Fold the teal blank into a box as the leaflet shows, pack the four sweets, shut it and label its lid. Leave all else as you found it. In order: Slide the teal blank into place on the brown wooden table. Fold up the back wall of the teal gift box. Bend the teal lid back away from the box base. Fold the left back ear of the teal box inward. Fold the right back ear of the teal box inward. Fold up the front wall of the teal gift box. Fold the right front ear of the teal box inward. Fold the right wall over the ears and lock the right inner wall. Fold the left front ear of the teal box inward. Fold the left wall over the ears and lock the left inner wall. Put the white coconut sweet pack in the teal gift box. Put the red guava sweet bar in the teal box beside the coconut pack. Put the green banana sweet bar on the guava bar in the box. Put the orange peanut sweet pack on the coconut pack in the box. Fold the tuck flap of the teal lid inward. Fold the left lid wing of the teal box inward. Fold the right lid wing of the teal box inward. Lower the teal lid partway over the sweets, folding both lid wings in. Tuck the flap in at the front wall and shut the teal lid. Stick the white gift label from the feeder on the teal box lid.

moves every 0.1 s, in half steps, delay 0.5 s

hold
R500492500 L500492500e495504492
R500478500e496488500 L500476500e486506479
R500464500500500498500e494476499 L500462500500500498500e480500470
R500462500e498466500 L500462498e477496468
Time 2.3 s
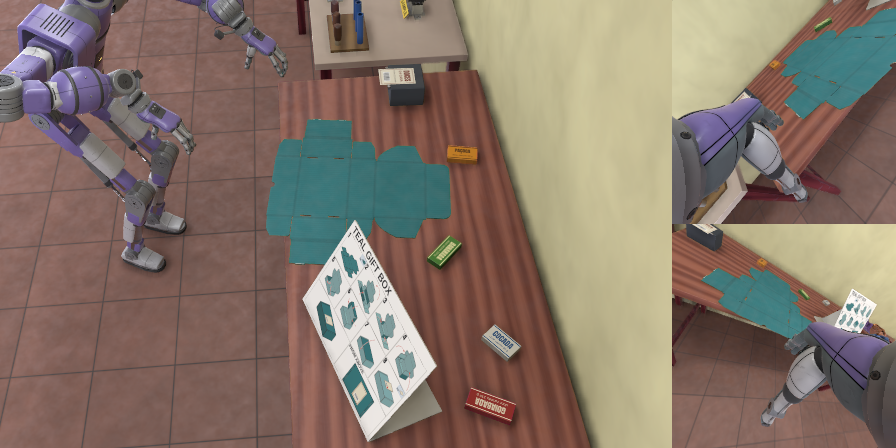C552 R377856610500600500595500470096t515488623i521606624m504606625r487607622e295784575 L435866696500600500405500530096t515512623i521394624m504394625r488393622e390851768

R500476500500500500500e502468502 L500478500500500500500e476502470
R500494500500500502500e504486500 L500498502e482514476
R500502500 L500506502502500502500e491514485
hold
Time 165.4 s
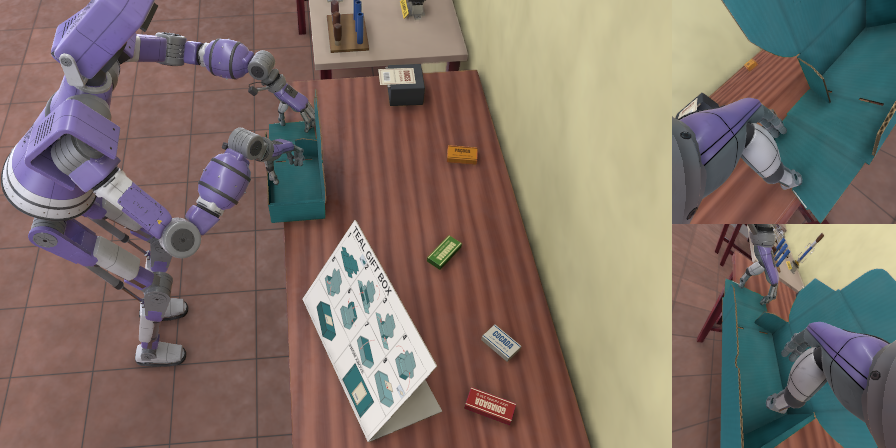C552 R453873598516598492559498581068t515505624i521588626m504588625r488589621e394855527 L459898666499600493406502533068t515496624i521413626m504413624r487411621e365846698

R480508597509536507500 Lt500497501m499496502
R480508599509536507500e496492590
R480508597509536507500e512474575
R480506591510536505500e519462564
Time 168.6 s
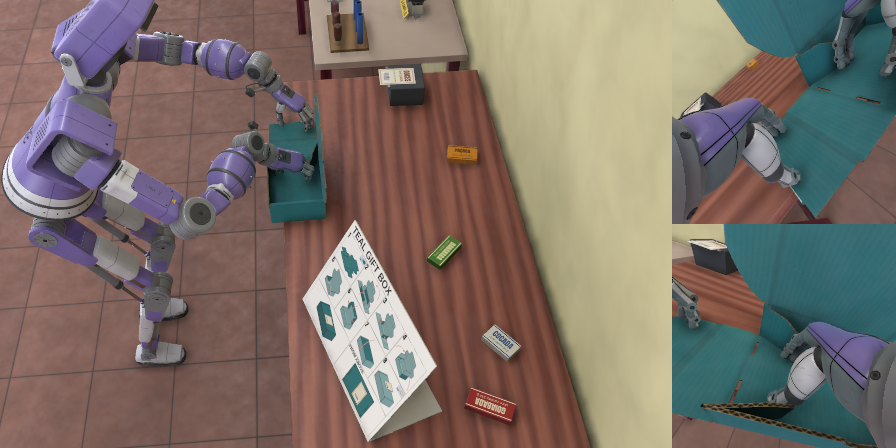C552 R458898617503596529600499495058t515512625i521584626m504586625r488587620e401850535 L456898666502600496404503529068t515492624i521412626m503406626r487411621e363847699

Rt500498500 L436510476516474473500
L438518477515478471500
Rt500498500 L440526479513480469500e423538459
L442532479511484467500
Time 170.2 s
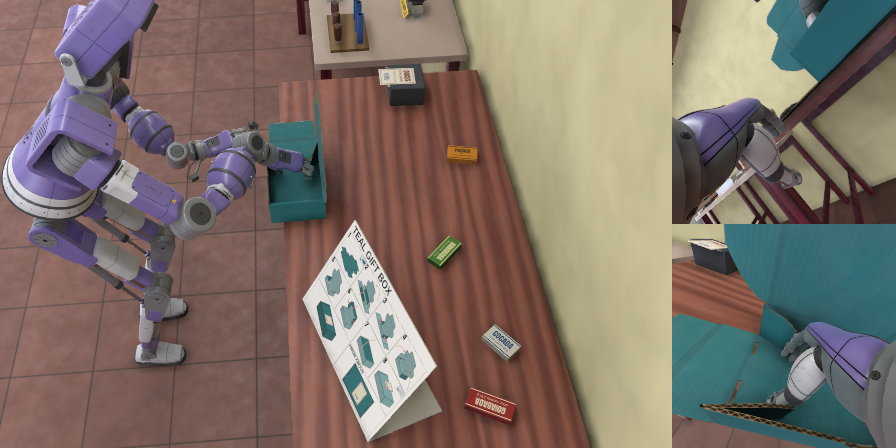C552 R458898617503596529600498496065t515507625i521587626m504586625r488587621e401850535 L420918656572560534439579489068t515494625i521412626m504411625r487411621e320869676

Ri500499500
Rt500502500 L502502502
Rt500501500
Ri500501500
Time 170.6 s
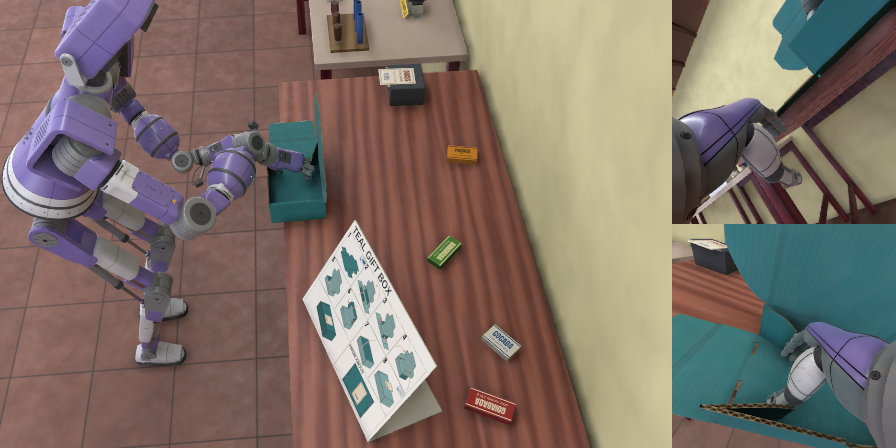C552 R458898617503596529600498496066t515507625i521587626m504587625r488587620e401850535 L422920656575558532442581489068t515494625i521412626m504411625r487411621e322870676

Rt500499500
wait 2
L542502502
Rt500499500 L578498505
L570488504
L536472501
L512440497
Rt500501500 L503412494498502502500
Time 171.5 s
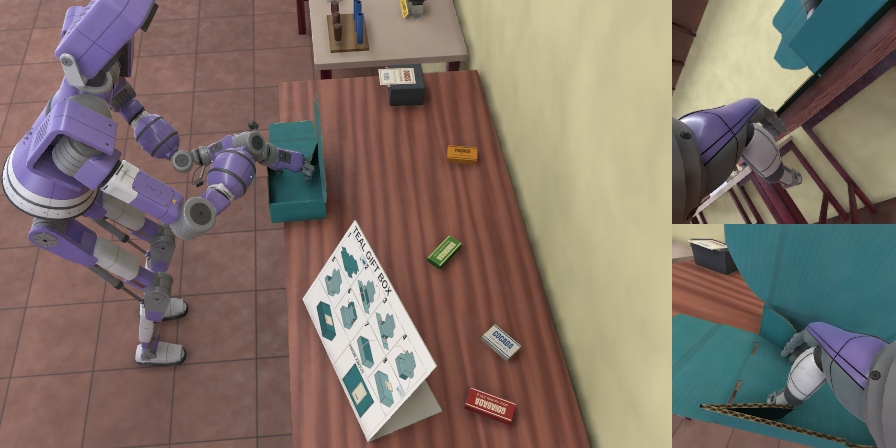C552 R458898617503596529600498496065t515508625i521587626m504588625r488587620e401851535 L424920657575558532442581489068t515494625i521412626m504411625r487411621e324870675

Rt500503500i500499500m500499501 L499400486495508508500
R496516502501496506500 L500400472493516511500e480474542
R492516495505484506500 L505410460491524515500e498472546
R491516489511472507500t500500499m500499500 L512424453490530517500e518472550
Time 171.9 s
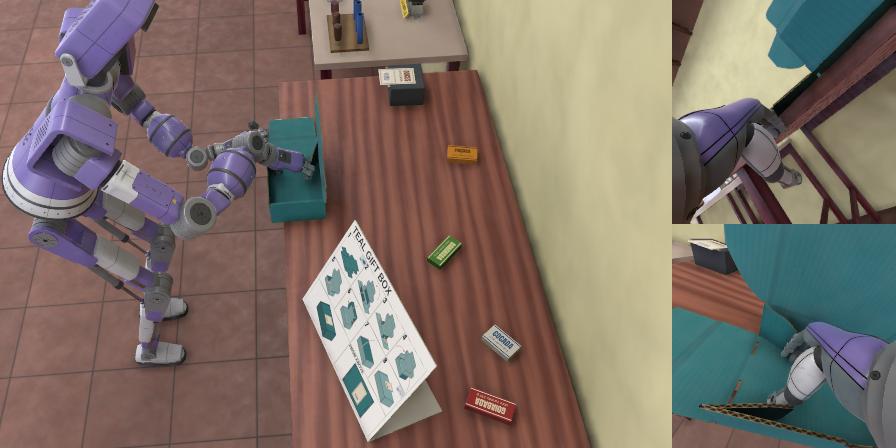C552 R458898617503596529600498496065t515507625i521587626m504588625r488587620e401850535 L434913657575559532442580488067t515494625i521412626m504412625r487411621e328871675

R491516485513464507500t500499500i500501500 L521440448494532520500e540474548
R491516485513462509500t500497500 L529454448500532522500i500498500
R493514485515462509500 L534462453506532523500
R493516485515464509500i500501500 L534472459510532521500i501498499
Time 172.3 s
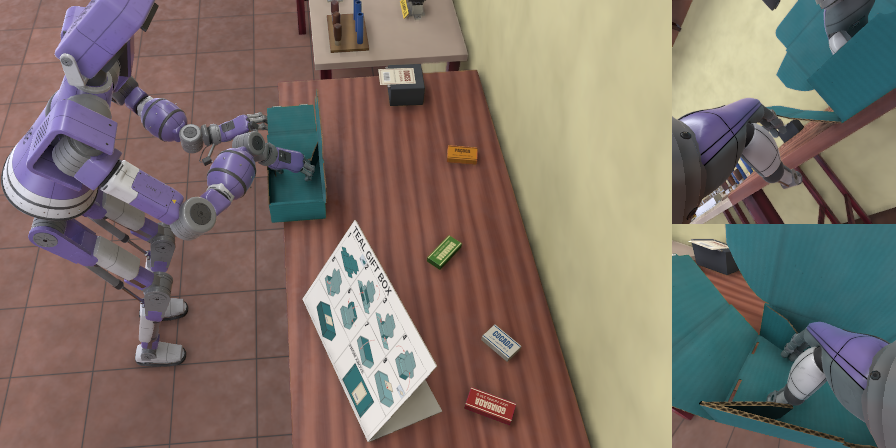C552 R458898617502596529600499497063t515510625i521586626m504588625r488587621e401850535 L434895652573564524436576490067t515494625i521413626m504412625r487411621e323867681

R493516483513464509500t500497499i500503499m500501500 L533480469513532517500
R495516484513464509500r498500502 L532484477513534515500
R495516484513464509500t500498500i500501500 L530490480513536513500
R497516484511464509500r497500502 L528496478513538511500
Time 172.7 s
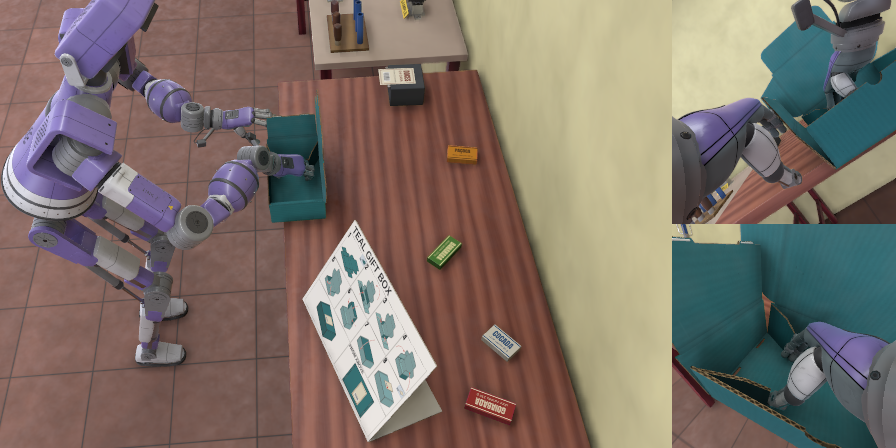C552 R457897614491592538597499525064t515508625i521586626m504587625r489589620e401847523 L439883640565576505424564507068t515494625i521412626m504412625r487411621e335860693

R499518484511464509500e509492511 L528506478513536511500i502496501
R499518486511466509500r497499502 L528508480513536513500i502496501
R497516492507476507500r496499502 L527512484513536513500
R494516497 L525514486513534515500i502499500
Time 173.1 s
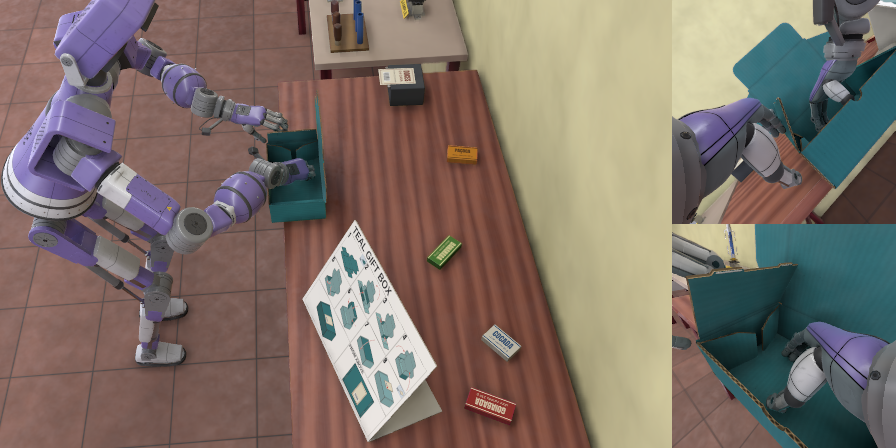C552 R457897610479588543587497549068t515505624i521589625m504588625r489589621e403841518 L445879634556583499422554532067t515495625i520414625m504412625r487411621e349852700

L525518486512532519500i502500500
Rr496500501 L525522486514528521500i501501500
L523528490518520528500
Rr495499501 L521530492520512530500i500502500
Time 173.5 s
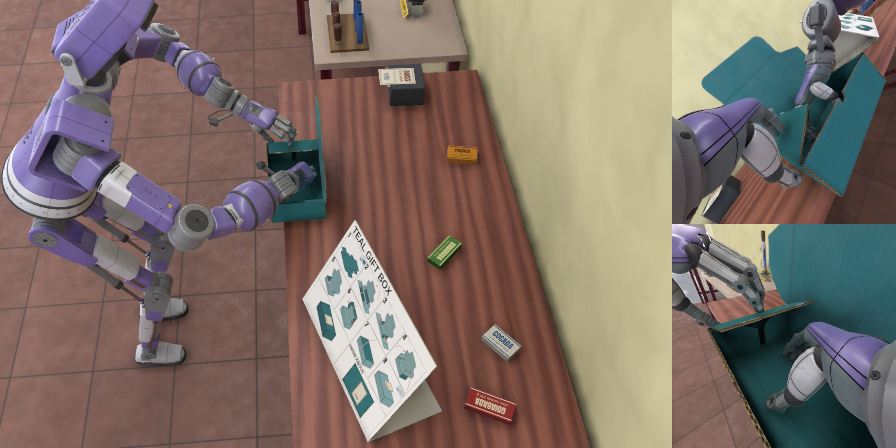C552 R457897607470584545576493565068t515505625i521588626m504588625r489589622e404840519 L450879630550587494429545554069t515495625i521410625m504412625r487411621e358844703

L510526495514504521500
Ri501502499 L504516496i499502500
Ri501504499 Lr500502500
Ri502505499r495498500 Lt501493500i499503500m500502500r500506500
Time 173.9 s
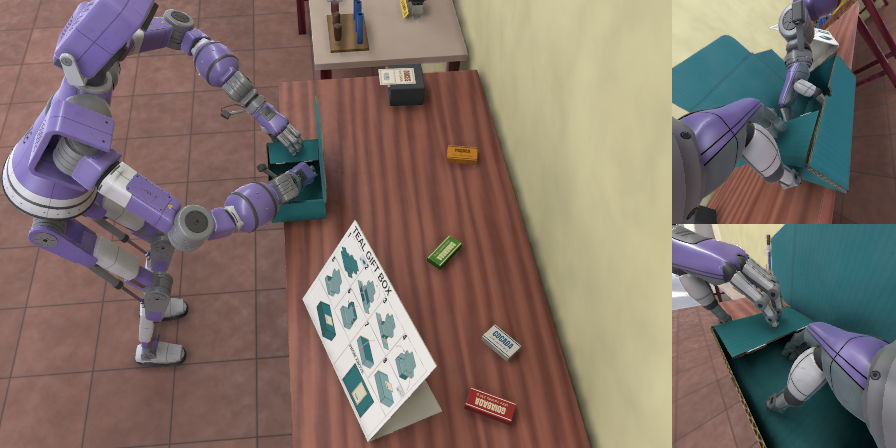C552 R457896607469584545575492566068t515505625i521588626m504588625r489589622e403841519 L454883627537593493438530572069t515495625i522409625m504412625r487411621e371833703

Lt501490500i499505500m500503500
Ri502506500r495497501 L502512500500502504500t501488500i500506500m500504500
Ri502506500r494496501 L506520501503510508500t502477499i500512500m501507500e519484492
Ri502507500 L512530501505518512500t503465495i500518499m501511500
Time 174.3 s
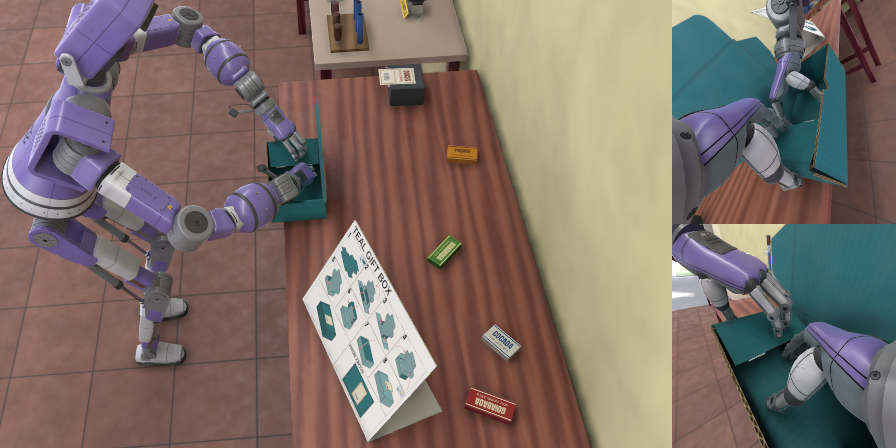C552 R457896607469584545575492566067t515505625i520585625m504588625r488590622e403841519 L456886627526596500438517576070t514497624i521412625m504411625r487411621e380828700

L516532499507522515500r500505500
Rr495496501 L518528498507524513500t504468492i499516497m500515498r500506500
Ri500499500 L518522496509524511500t504470491i499515496m500516497
Ri499497500 L516522495511524511500t504470491i500514496m500514498r500505500
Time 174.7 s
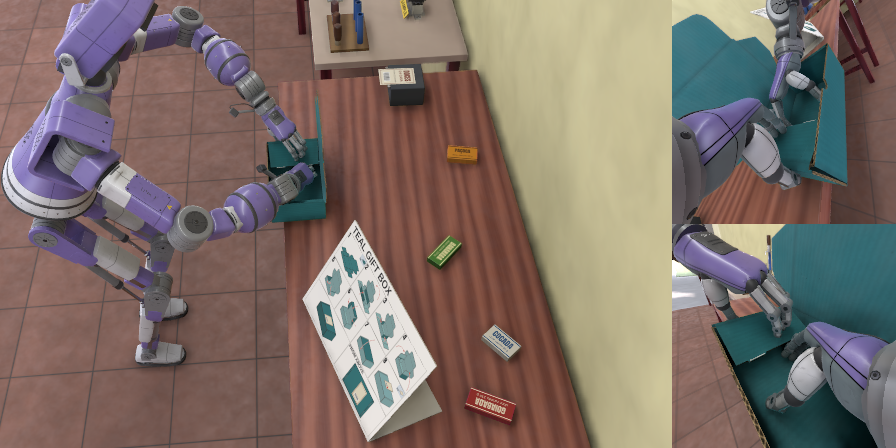C552 R457897607469584545575492566068t515505625i521587626m504588625r488591621e403841519 L456887627525597500440516578062t514492624i521417625m503413624r487417621e381827700

Ri499496500r498498502 L515518493511522509500t503471491i500511498m500510499r500504500
L514516495511520507500t503471490i500510497m500508499r500504500
L514518499512520505500m500507499r500504500
L514520501510520505500t501470489r500504500
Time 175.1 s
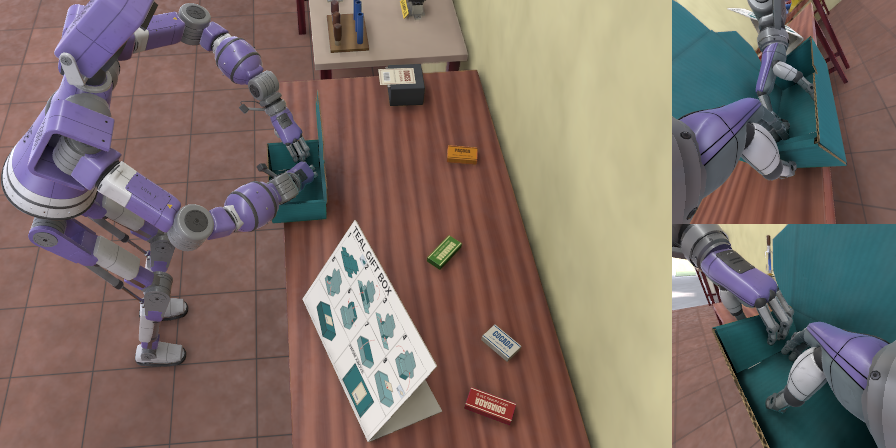C552 R457896607469584545575492566070t515505625i522592625m504588625r485588621e403841520 L459892629516599503453505588029t515475622i520434623m504428623r487422621e388823695

Rr499496501 L512520505506518503500r500504500
Rr500496501 L511520507504518502500r500504499
L511520509504516502500t499470489r500504499
Rr501495501 L511520511502514500500
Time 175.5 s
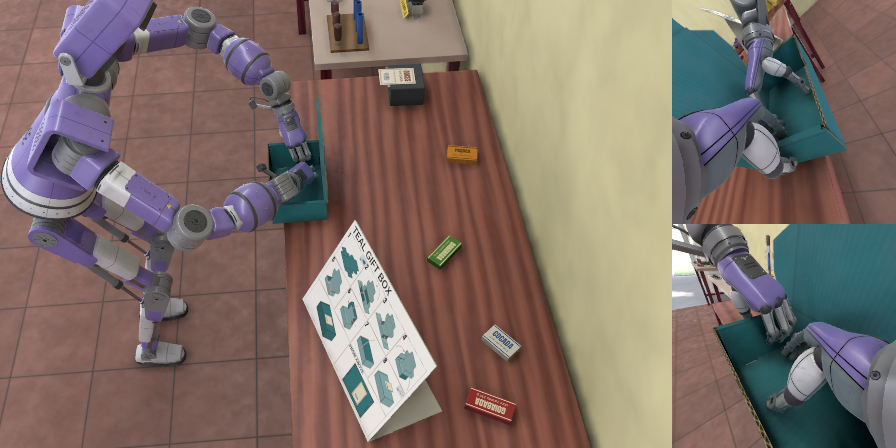C552 R457896607470584545575492566068t515505625i521588625m504588625r485590622e403841519 L460893629512599509468495595022t518474623i521439622m504434623r488427621e393823690

L509520511496510500500
Rr501494501 L509518513490506499500r500502500
Rr500493501 L507518513488504499500
L507518513488502499500
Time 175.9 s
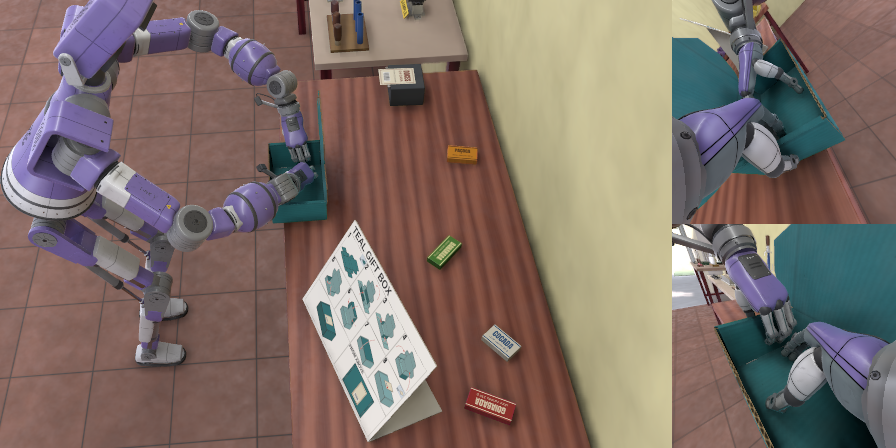C552 R457896607470584545575492565068t515505625i521588625m504588625r485591622e403841519 L461893630512599510481492598021t522472623i521437622m504434623r488432620e395823687

Rr499494501 L505518512488500499500
L505518514490498499500
L505518514492498499500t497478491i499514496m500507498r500504500
L505518512492498499500
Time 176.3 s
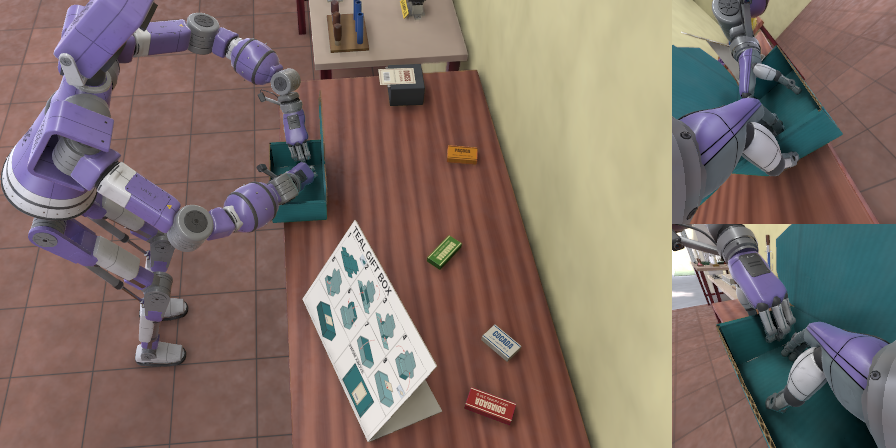C552 R457896607469584545575492566068t515505625i521588625m504588625r488590622e403841520 L462893631514599503487499599019t523468622i521435623m504433624r487433620e393826688

Rr498494500 L505518512494498499500
hold
Rr497494500
hold
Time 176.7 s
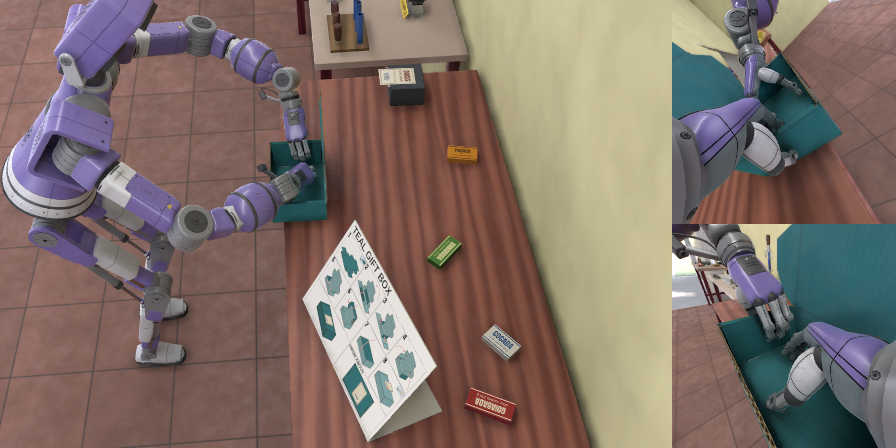C552 R457896607469584545575492566068t515505625i521588625m504588625r489589622e403841520 L462893632515599494489508599018t522465621i521433624m504432624r487431621e391828689

L505522508
L505524508e502504498
Rr498493501 Le500504498
hold
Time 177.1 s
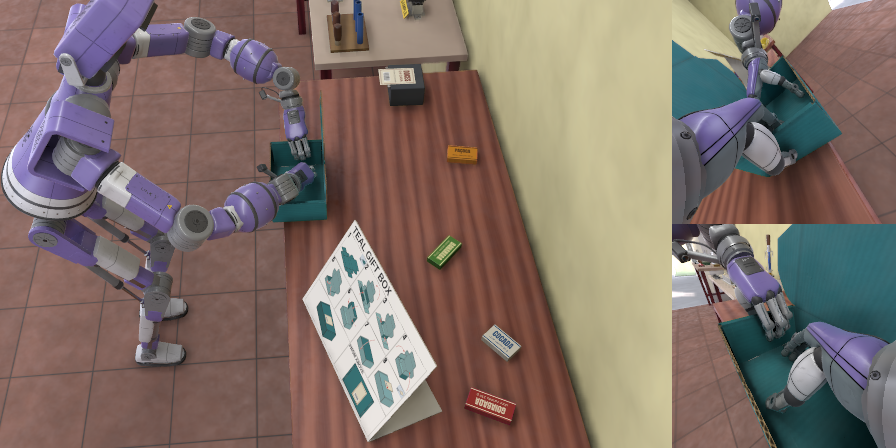C552 R457897607469584545575492566068t515505625i521588625m504588625r488590621e403841520 L462893632516598490489511599018t522465621i520433624m504431625r487431622e391829689

hold
L503524508
Rr498492501 L503524508500496502500
L505516510496496502500
L505508510492498501500
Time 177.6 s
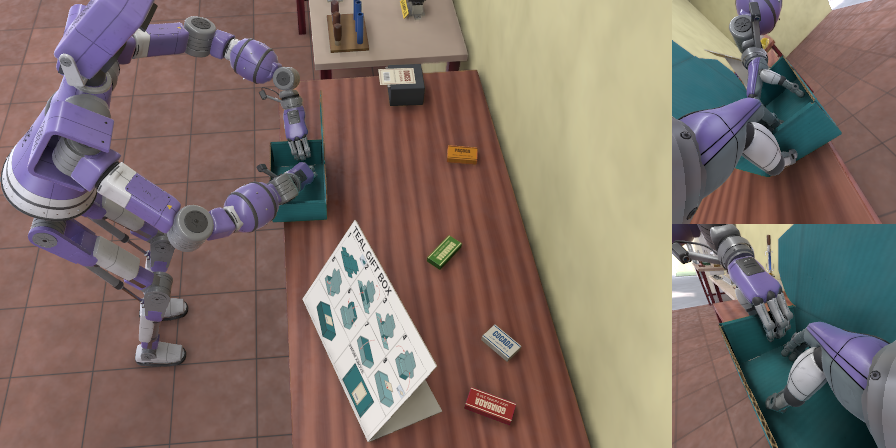C552 R457896607469584545575492566068t515505625i521588625m504588625r487590621e403841520 L462893632516598490489512599018t522465621i520433624m504431625r487431622e391829689

L505506510488498501500
L505504510486496499500t497477491i500519495m501512497r501507498
Rr498492501
Li500520494m501513496
L504504504t498477491i499520494m500513496
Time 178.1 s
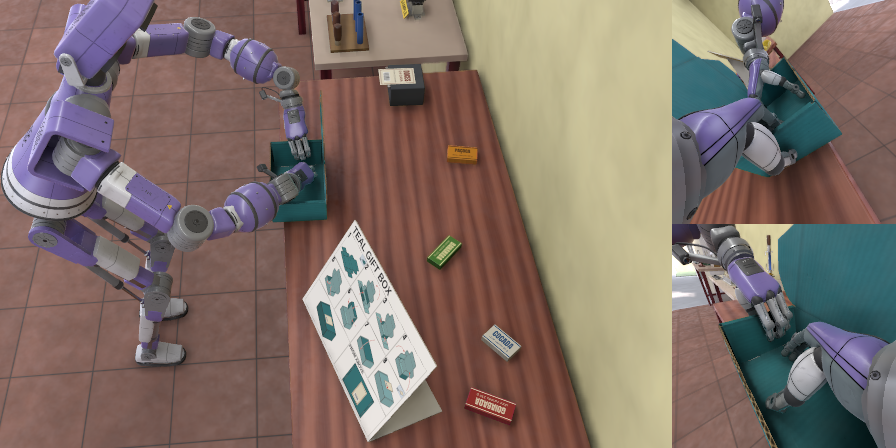C552 R457896607469584545575492566068t515505625i521588625m504588625r488589622e403841520 L462893632516598487489515598018t522465621i520432624m504431625r487431622e390830689

hold
Lt497477490m500511496r500505498
Lt497477489i500516494r500505499
hold
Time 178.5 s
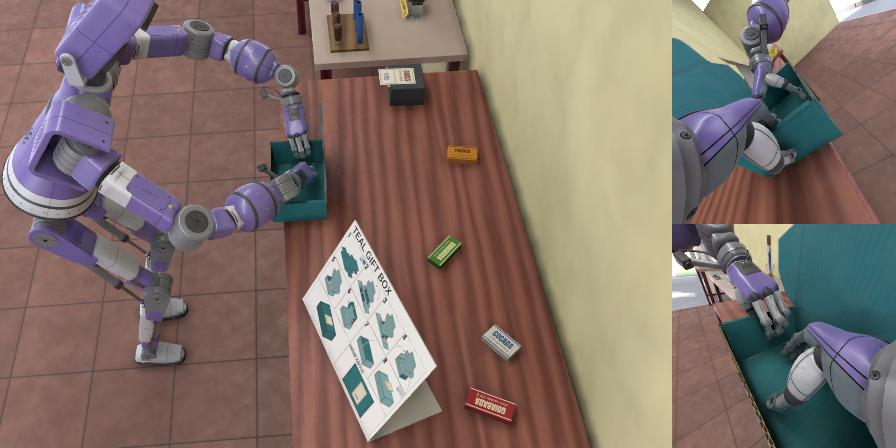C552 R457896607469584545575492566068t515505625i521588625m504588625r488589622e403841520 L462893633516597481489521597013t522462621i521436624m504434625r487432622e389832690

Lt498477489i500515495m500509497
hold
R492512501 L504504498498498502500
R496506502 L508506499
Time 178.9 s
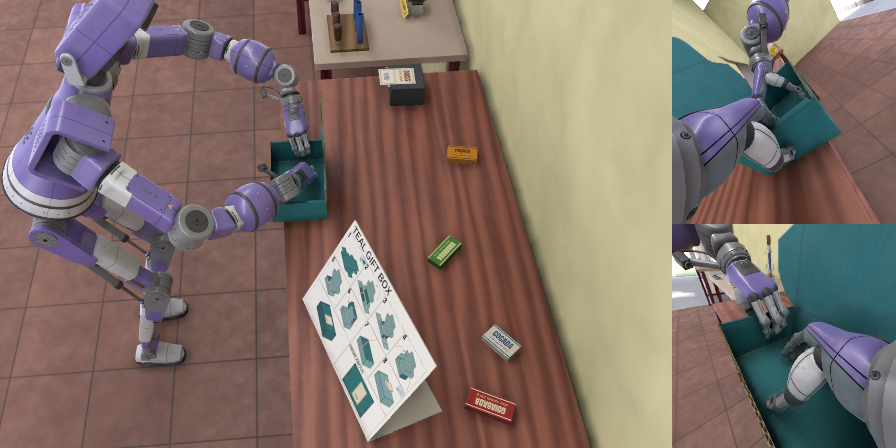C552 R457896608469584545575492566068t515505625i521588625m504588625r488589622e403841520 L462893634516597481489521597005t522460621i520441624m504439624r487436621e389832690

R520506502r498492500 L530506501
R548508504 L554506503
R564508503 L570506504
R562508503r499497500 L566506504
R536508503r499498500 L540506501
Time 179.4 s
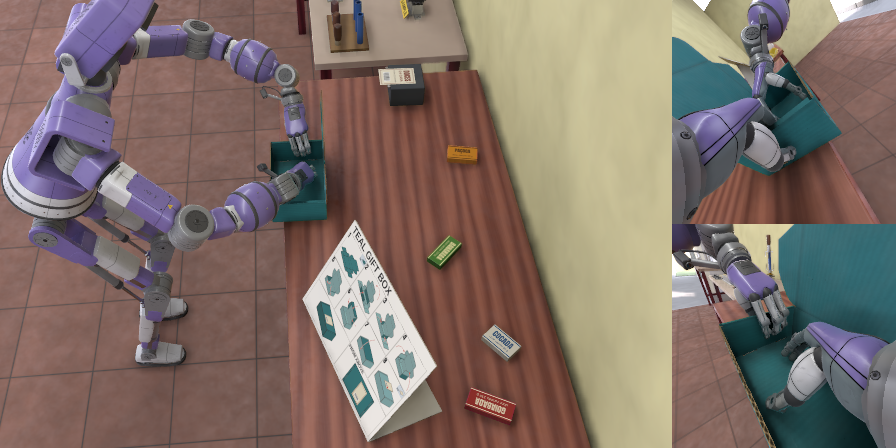C552 R457896607469584544575493566068t515505625i521588625m504588625r487588622e403841520 L463893634516597480489522597004t522460621i521441624m503439625r487436621e389832689

Rr499500500
hold
Rr499501501
Rr500502501 Lt500482492i499511496m501508497
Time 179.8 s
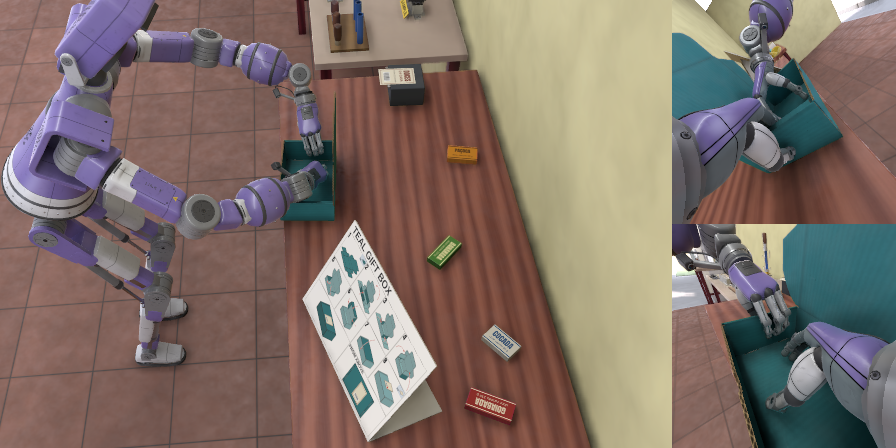C552 R469896608467583544574494566068t515505625i521588625m504588625r487584622e408840532 L475893634516597480489522597005t521460621i521441624m503438625r487434622e399831676

R496514502r500503501 Lt500494498i500504499m500503499r500502500
R496518502 L500506502502498498500t499500500i501500500m499500500r500499500
Rr499504500 L502508500505498486500t500499500i500501500m499500500r500500499
Rr498505500 L504510500508496475500i500501500m500501500r500501500e472508548
Rr497506501 L504508498509498469500r500501500e468508549
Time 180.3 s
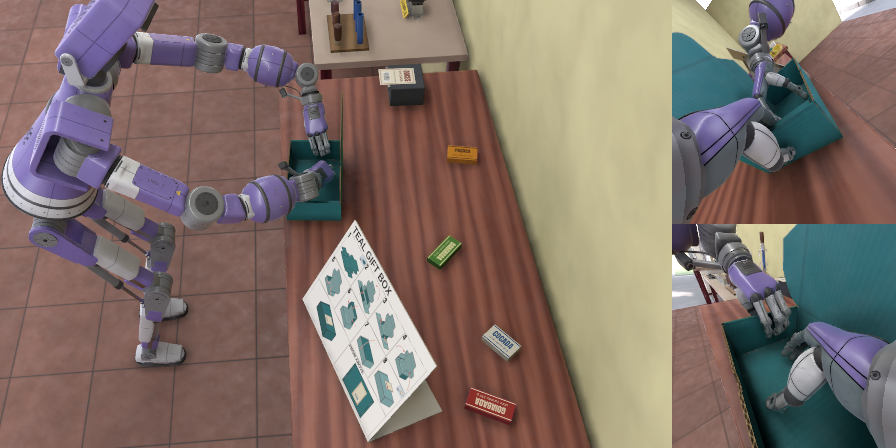C552 R471896608467584544575494566068t515505625i521588625m504588625r487585622e408839534 L477893634516597480489522597005t521460621i521441624m503438625r487434622e400831673

Rr497506501 L506508499509498467500e468510543
R496514504 L506508497511498467500
Rr496506501 L506508497511498465500t499497499i499502499m500502499
Rr496507501 L506506497511498465500t499497498
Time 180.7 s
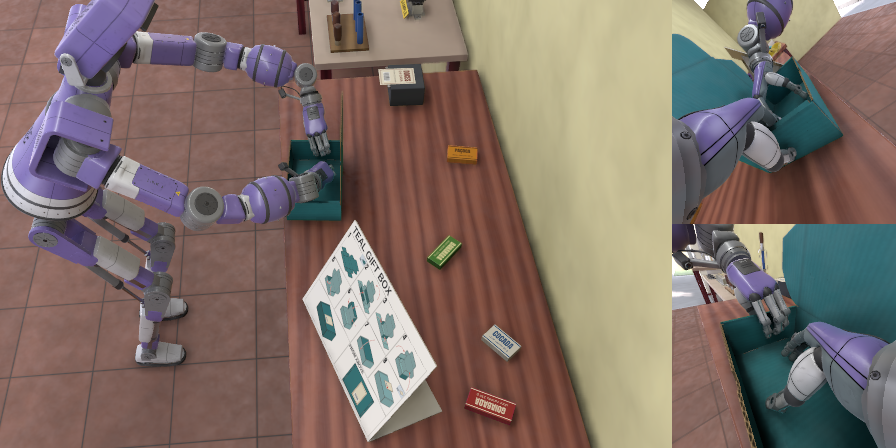C552 R471896608468584544575493566068t515505625i521588625m504588625r489585621e408840534 L477893634523596483490520598008t521462622i522440625m503437626r487433622e397832678

L508506497509500467500t499496498r500501500
Rr496507501 L508506497509500467500r500502500
Rr496507501 L508506497509500467500t494503501i500499500m501502499r500506500
L506504497506500478500t495499501i500502500m501503499r500509500
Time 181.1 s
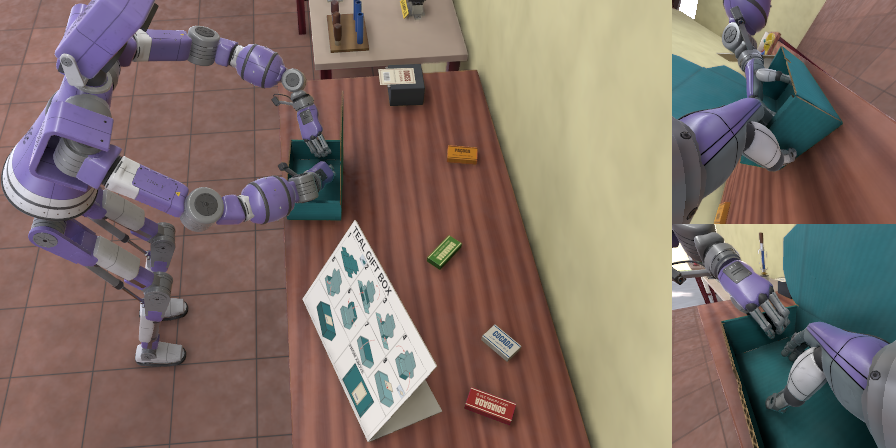C552 R471897608468584544575493566068t515505625i521588625m504588625r489586621e408840534 L479894634546589491493514599008t521462622i522440625m503437626r487434622e391834686

Lt497493499i500505499m501504499
Lt499490497i500506498r500504499
Rr496506501 Lt499492498i500504499m500503499r501504498
L504504500t499496499i500501500
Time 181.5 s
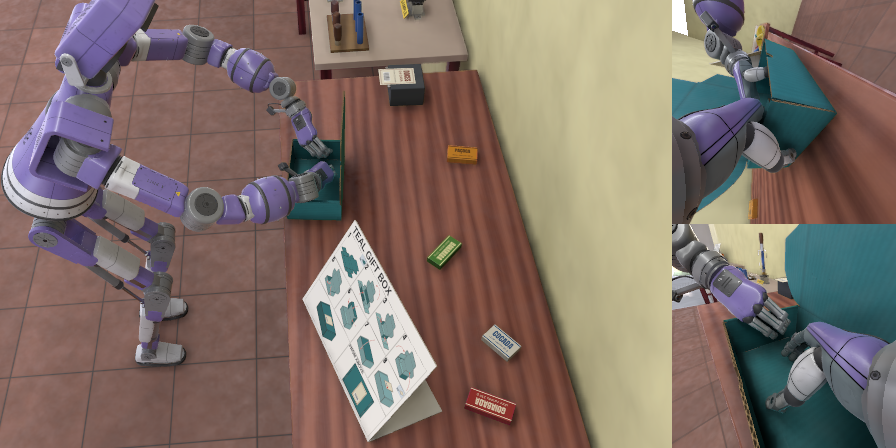C552 R471896608469584544575493566068t515505625i521588625m504588625r488588621e408840534 L480894634564577497495509599008t521463622i521441624m503438626r487435622e387836689

L506506501
L510510501m500501500r500503499
L508518501r500502499
L504528500
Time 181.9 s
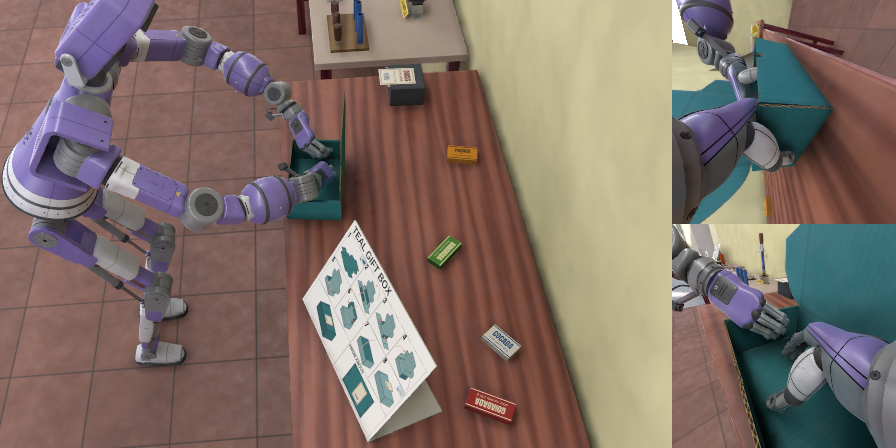C552 R471896608469584545575493566068t515505625i521588625m504588625r488589621e408840533 L481894633571570499496506600007t517464623i521444624m504441625r487440622e386837689

Rr497504501 L500536500t501495499
L498542502t501496499
Rr497503501 L498540502502500500500
Rr498502501 Lr500501500
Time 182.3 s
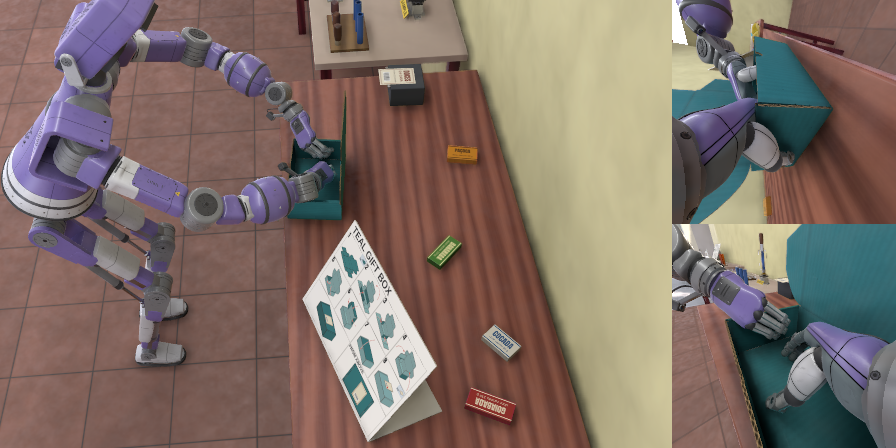C552 R471896608469584545575493566068t515505625i521588625m504588625r487590622e408840533 L482895633571570498496507600007t516465623i521444624m504442625r487441622e386838688

Rr498501501 Lt502495499i500501500m500502500
Rr498501501 L500536502
Rr498500501
L500534502t502496499
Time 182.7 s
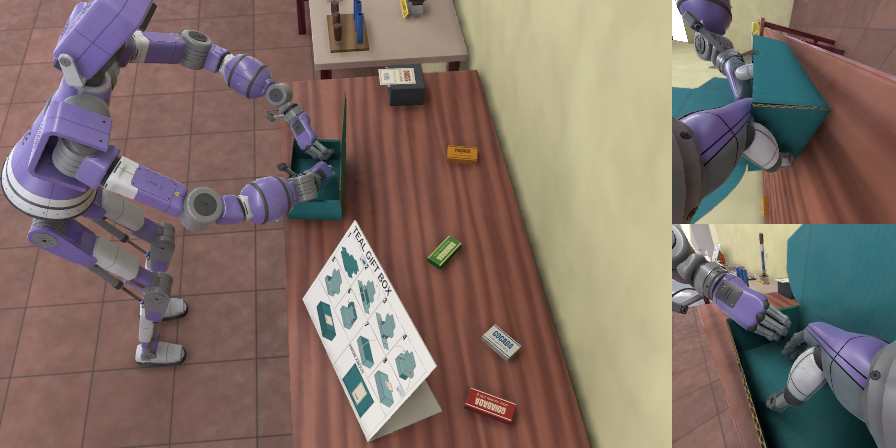C552 R471896608469584545575493566068t515505625i521588625m504588625r487592622e408840534 L482896633570572499494507600007t514465624i521444624m504442625r487441622e387839687

Rr498499501 L500522502t501499500m500501500r500501500
L500510502t500501500i500499500m500499500r500499500e494502505
Rr498499500 L502502500t500502500i500498500m500498500r500499500
R494512503 L502494502t500502500i500498500m500498500r500498500
R492494501 L502482504t500503500i500497500m500497500r500497500
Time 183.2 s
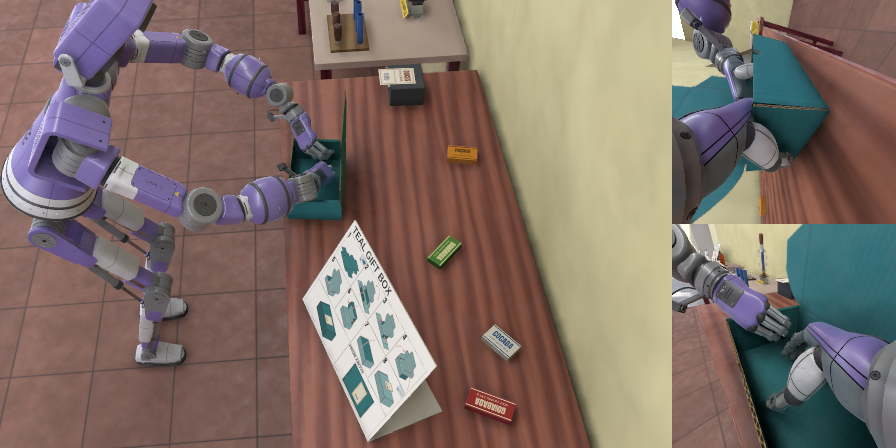C552 R471896608469584545575493566068t515505625i521588625m504588625r487591622e408840534 L482896633569572499494506600007t513465624i521444624m504442625r487440622e387838687

R492468495e508478479 L501472506498500498500t501506500i500493500m500493500r500493500
R490440475496498502500r499498501e505464444 L498460504499498508500t501511500i500488500m500488499r500490499
R486424453495500494500r501499500e497456415 L496454500500496520500t501516501i500483501m500486500r500487499
R481432442489502483500r502499500e486456408 L496452498502496526500t501518501i500481501m500484500r500483500
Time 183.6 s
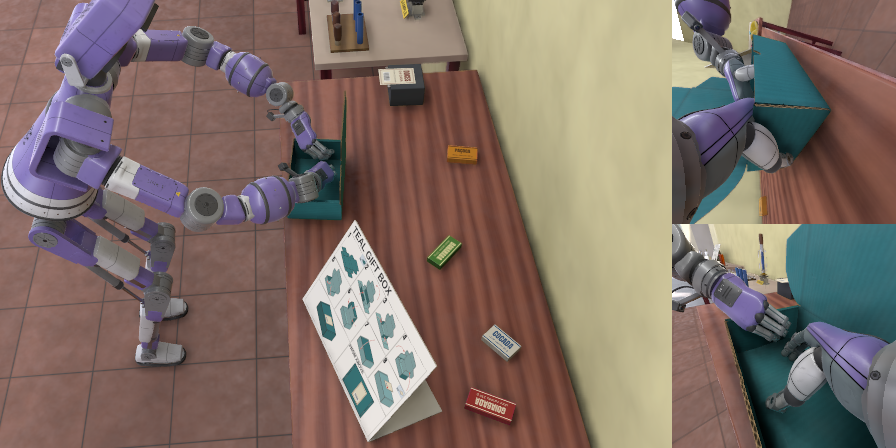C552 R471896608469584545575493566068t515505625i521588625m504588625r488590621e408840533 L482895633570572500495506600011t513467624i521442625m504440625r487439622e387837689

R483444446484504475500r502500499 L496456498502496528500t501519500i500481500m500482500r500483500
R484454454480504470500 L496458500502494528500t501517500i500483500m500483500r500484500
R486462457480504470500 L494456503500494526500t500510500r500490500
R486462457481504468500 L488442523501490514500
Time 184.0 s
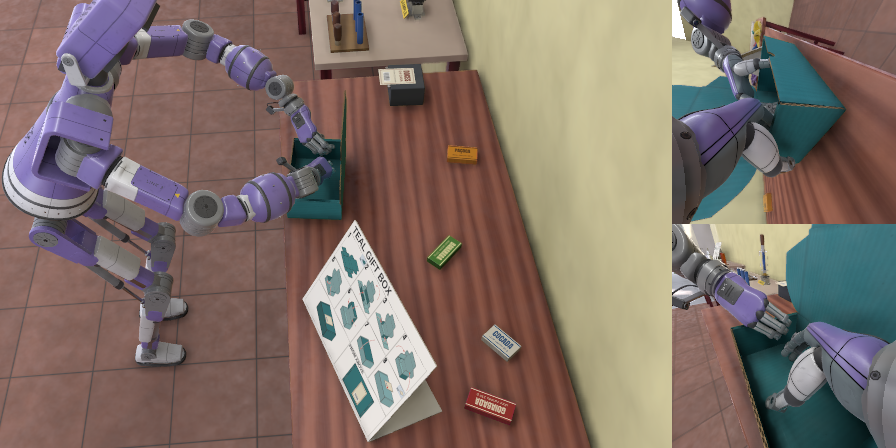C552 R469886603470586542575494566068t515505625i521588625m504588625r486589622e409834522 L482888634565576500493506600034t514478624i521430625m504428625r487428621e389830692

R484462456482502470500 L482434545504486504500t500501500e478452542
R463454459488496477500 L479426556504486500500e468448549
R443448463493492485500 L477426554502488500500e466454543
R435442462497496490500 L480422548502488502500
